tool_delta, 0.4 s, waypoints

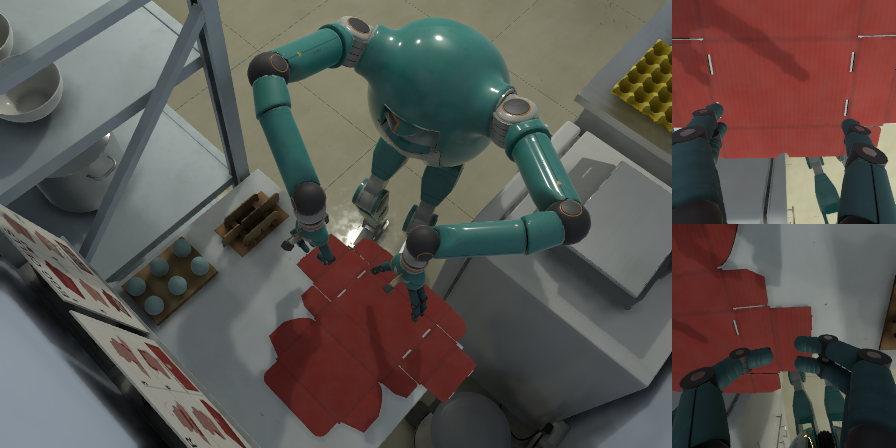R -6 1289 570, 6 99 -9, -67 11 73, 21, tips 0 -20 129, 12 18 130, -12 18 130. L 191 1298 476, -11 99 -10, -66 0 75, 126, tips 0 75 146, 12 -74 147, -12 -73 147. Base. Camera 1376, 3 89 45, 100 -4 0

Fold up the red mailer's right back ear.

R501500501500500500499t500499500i500500500m500500500 L501500501500500500500t500499500m500500500 B543489536
